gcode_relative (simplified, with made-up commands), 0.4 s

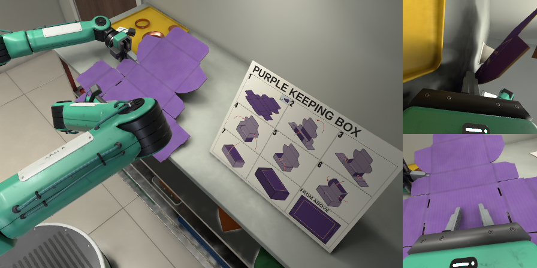R 597 32 21, 88 0 -48, 0 -100 0, 42. L 752 153 41, 9 -95 -30, 0 -30 95, 0. Base. Camera 268 -668 802, 43 45 -78, 72 -69 0

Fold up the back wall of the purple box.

T1 G91 G1 X0.3 Y0.0 Z-0.2
T2 G91 G1 X-59.2 Y-4.2 Z32.3 A-2.5 B2.3 C-9.6 S0.0
